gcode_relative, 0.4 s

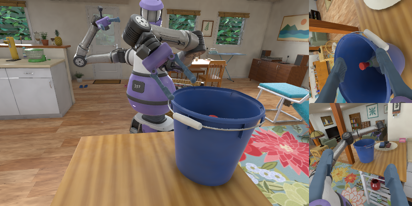R 273 -121 1431, 27 96 -7, 86 -27 -43, 100. L 604 556 1247, -2 75 -66, 52 -55 -65, 60. Camera 999 755 1379, -75 -54 -39, -60 80 3

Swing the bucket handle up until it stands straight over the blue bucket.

T2 G91 G1 X36.0 Y-19.3 Z-31.0 A12.4 B8.1 C1.3 S60.1
